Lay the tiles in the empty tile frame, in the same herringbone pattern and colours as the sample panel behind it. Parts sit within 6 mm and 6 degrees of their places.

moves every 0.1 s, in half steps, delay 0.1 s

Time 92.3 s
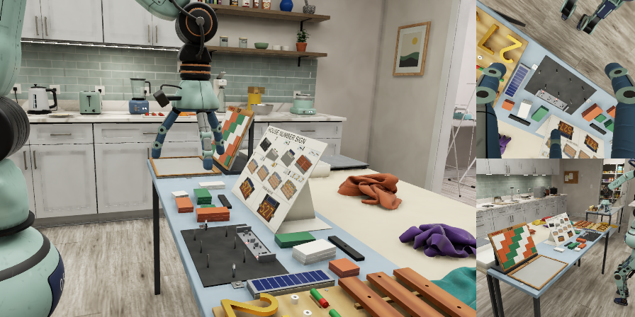C512 R480535428499600499460500591142t500418647i571541647m429541647e408428407

hold
B500501500
B502503500
B504507500
B506511500
B507514500
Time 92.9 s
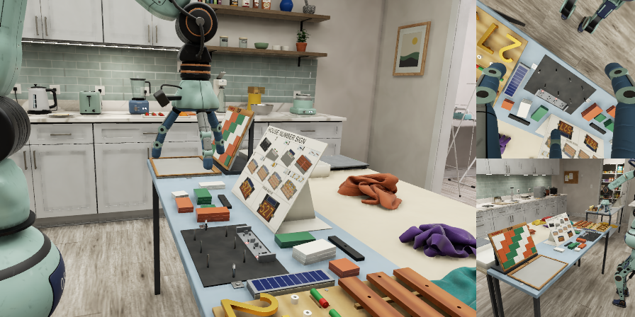C512 R481535429499600499460500591142t500418647i571541647m429541647e408428410

B509518500
B511521501
B512524501
B513526500
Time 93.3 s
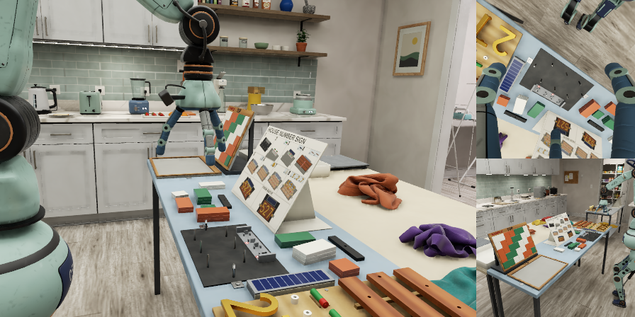C512 R481535439499600499459500591142t500418647i571541647m429541647e409428420

B515528500
B516530501
B517533501
B518535501
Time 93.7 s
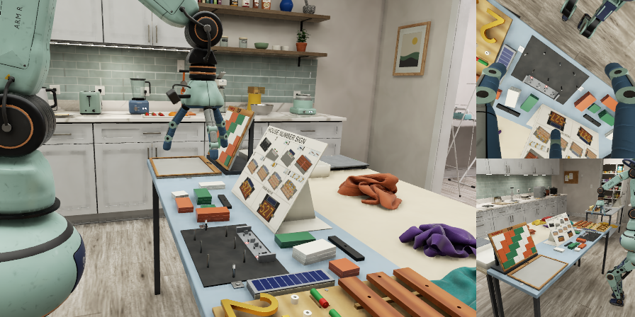C512 R482535453499600499459500591142t500418647i571541647m429541647e410428435

B519536500
B519537500
B520538501
B520539501
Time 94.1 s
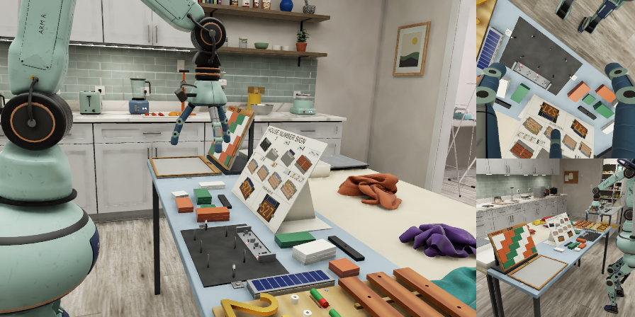C512 R483535472499600499459500591142t500418647i571541647m429541647e411428453

B520539501
B520538500
B520537500
B519537501
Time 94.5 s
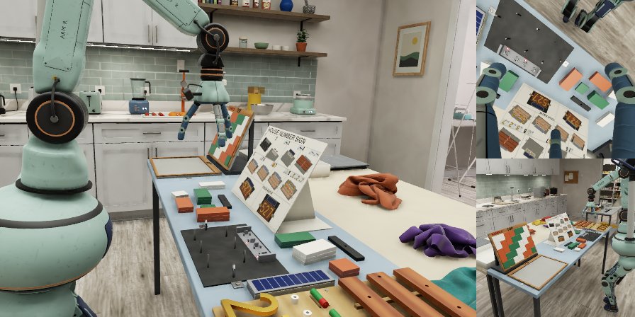C512 R484535491499600499459500591142t500418647i571541647m429541647e412428472

B518536501
B517534501
B517532500
B516530500
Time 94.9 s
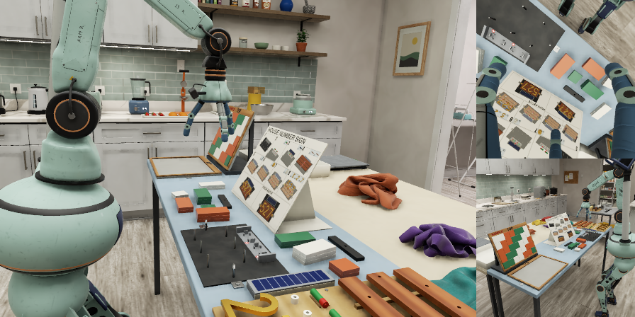C512 R485535509499600499459500591142t500418647i571541647m429541647e413428489

B515528501
B513526501
B512523500
B510520500
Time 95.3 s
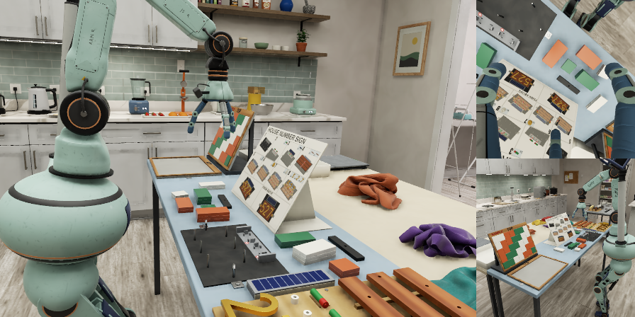C512 R485535523499600499459500591142t500418647i571541647m429541647e414428502

B508516500
B507513500
B505510500
B503506501
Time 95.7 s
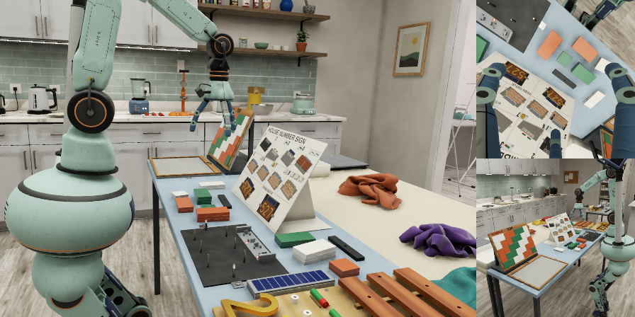C512 R486535530499600499459500591142t500418647i571541647m429541647e414428509

hold
hold
R505504491500504500500t500503500i497498500m503498500
R514512482500510500500t500512500i490494500m510494500
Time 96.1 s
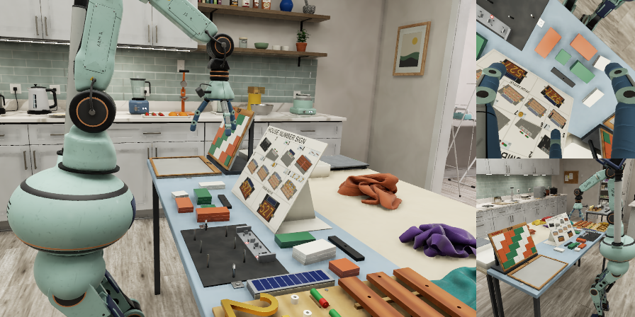C512 R486535531499600499459500591142t500418647i571541647m429541647e414428510

R533530461497522500500i490494500m510494500
R552546440496534498500t500510499i491495499m509495499
R565558421496542498500t500507499i491495499m509495499
R569562413496546498500t500505500i490495500m510495500
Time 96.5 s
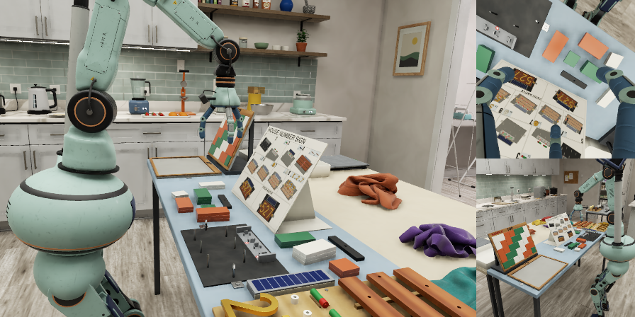C512 R494543521499600498478502597120t500432646i558534647m442534647e426430511

R571562412493546498500t500505500i490494500m510494500
R571562412493546498500t500506500i495497500m505497500
R572564411494548499500t500508500i496497500m504497500
R574566410494550499500i499500500m501500500
